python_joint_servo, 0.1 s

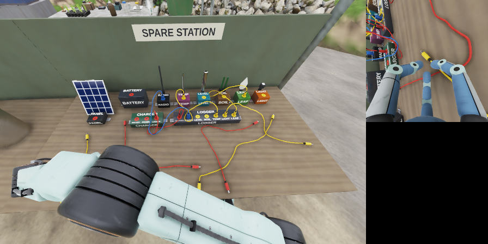R joints -74 51 68 -43 94 -36, 250 464 44, 41 -59 -70, -39 58 -72, 20, tips 0 -18 146, 16 9 146, -16 9 147. Torso joints 141. Base. Head -3 54. Camera 57 207 581, 58 -3 -81, -5 -100 0
arm.servo_j([-1.293, 0.897, 1.185, -0.750, 1.645, -0.623])
arm.gripper.move(0.020)
arm.move_thumb(0.000, -0.018, 0.146)
arm.move_index(0.016, 0.009, 0.146)
arm.move_middle(-0.016, 0.009, 0.147)
torso.move(0.141)
base.move(0.000, 0.000, 0.000)
head.move(-0.050, 0.949)

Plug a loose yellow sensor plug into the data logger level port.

arm.servo_j([-1.278, 0.872, 1.271, -0.771, 1.582, -0.609])
head.move(-0.052, 0.947)
